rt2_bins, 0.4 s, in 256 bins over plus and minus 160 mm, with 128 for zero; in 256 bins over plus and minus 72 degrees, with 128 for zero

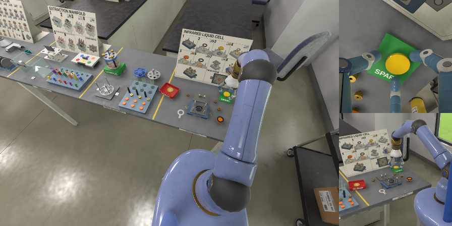R 637 -96 27, -1 1 -100, -13 -99 -1, 53, tips 0 -34 147, 29 17 147, -30 17 146. Base. Camera 8 164 703, 52 10 -85, 18 -98 0

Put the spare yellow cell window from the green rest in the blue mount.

0 128 128 125 128 128 128 171 128 131 128 126 126 128 130 127 128 128 128 128
